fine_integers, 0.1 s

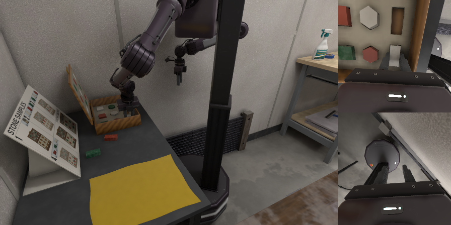R 173 -197 917, 0 0 -100, 0 -100 0, 44. L 367 183 834, 15 -17 -97, -76 -65 0, 27. Base. Camera -116 992 1393, 25 -83 -50, -96 -29 -1
17331,-19651,91681,-31396,1,-49,4425,36740,18279,83410,27549,-12678,3116,2718,0,0,0

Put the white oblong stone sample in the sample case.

17346,-19677,91670,-31395,1,-57,4425,36776,18204,83336,27537,-12684,3126,4217,-8,13,-2
